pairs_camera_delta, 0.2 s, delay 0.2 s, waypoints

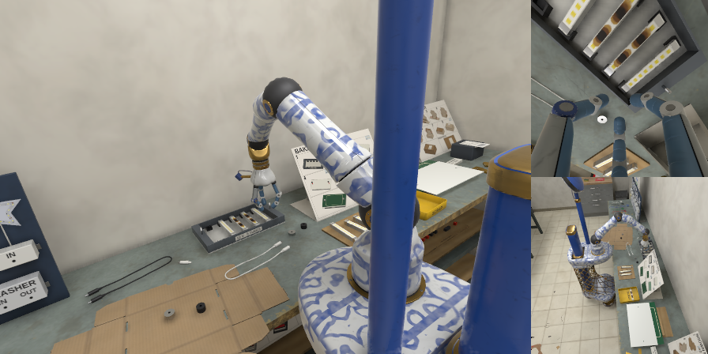R 3 103 1098, 12 92 36, 67 -34 66, 36, tips 0 -26 147, 22 13 146, -22 13 147. Base. Camera 594, -10 -93 -36

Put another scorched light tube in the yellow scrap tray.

position x=-97 y=+26 z=+21 rotation rx=+1.9 ry=+12.7 rz=+6.1 grip=+1 index index_x=-1 index_y=+0 index_z=+0 middle middle_x=-1 middle_y=+0 middle_z=+0 | base forward=+0 left=+0 turn_left=+0.0
